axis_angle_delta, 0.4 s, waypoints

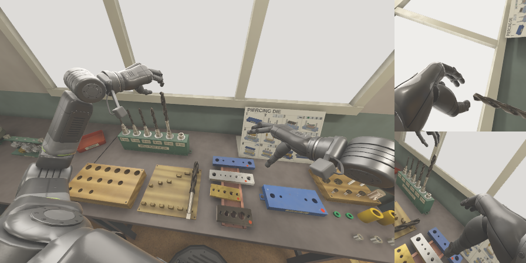R 419 -52 303, 18 45 -88, 66 60 44, 96, tips 15 -12 123, 21 106 124, 4 106 125, -13 107 122, -28 104 102. L 480 372 418, 76 13 -63, -56 62 -55, 39, tips 15 -20 124, 24 -73 126, 7 -74 125, -10 -40 66, -22 -39 60. Base. Head 21 41. Camera 71 32 626, 70 28 -66, 36 -93 0

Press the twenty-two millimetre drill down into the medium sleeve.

right position: 0.0 0.0 0.0; rotation: -0.10 0.96 0.27 0.1
left position: 5.0 -1.2 1.1; rotation: -0.76 0.52 0.38 26.4; gripper: 3.9; thumb: 0.0 0.0 0.0; index: 0.0 0.0 0.0; middle: 0.0 0.0 0.0; ring: 0.0 0.0 0.0; little: 0.1 -0.1 0.0
base: 0.0 0.0 0.0
head: 0.1 0.0
